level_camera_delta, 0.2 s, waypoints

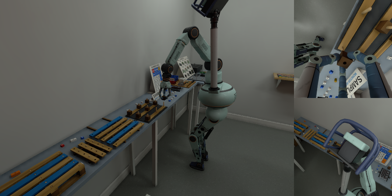R 139 532 1359, -7 100 2, -84 -7 54, 25, tips 0 -17 144, 20 10 145, -20 10 145. Base. Camera 1433, -1 37 93, 100 2 0

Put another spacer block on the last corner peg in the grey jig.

R500502500500499499484t500500500i481499492m519498492
